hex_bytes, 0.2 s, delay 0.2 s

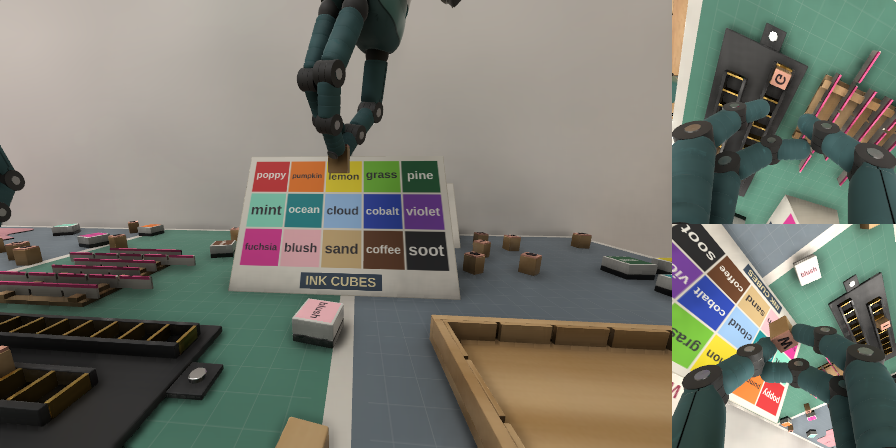R 1 -33 238, -24 97 3, -57 -12 -81, 0, tips 0 -14 146, 12 14 147, -12 -11 127. L -304 43 188, 0 100 -2, -28 2 96, 7, tips 0 21 145, 12 -20 147, -12 13 126. Base. Camera 125, 0 19 98, 100 0 0

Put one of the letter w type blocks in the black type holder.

77FA629657DD8137BBFFF8008008008008008008008008007DA8087E57E17FD84DF21800800800800800800800800800800800800
